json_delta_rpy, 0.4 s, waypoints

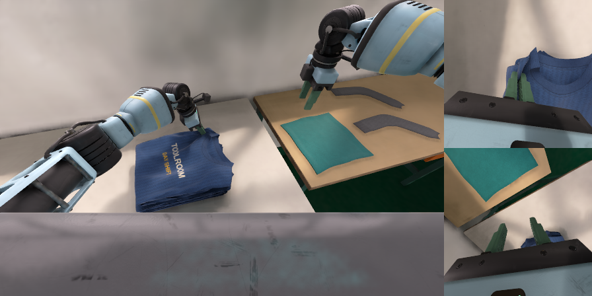R 564 -275 1083, 0 1 -100, -100 1 0, 49. L 608 85 894, 8 -33 -94, -98 -22 -1, 5. Base. Head 0 52. Camera 94 0 1431, 62 0 -79, 0 -100 0

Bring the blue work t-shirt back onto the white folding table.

{"right": {"position": {"x": -0.5, "y": -0.6, "z": 0.8}}, "left": {"position": {"x": -2.9, "y": 7.7, "z": 38.6}, "rotation": {"roll": 2.1, "pitch": -2.6, "yaw": -10.7}, "grip": 0.04}, "base": {"forward": 0.0, "left": 0.2, "turn_left": 0.0}}
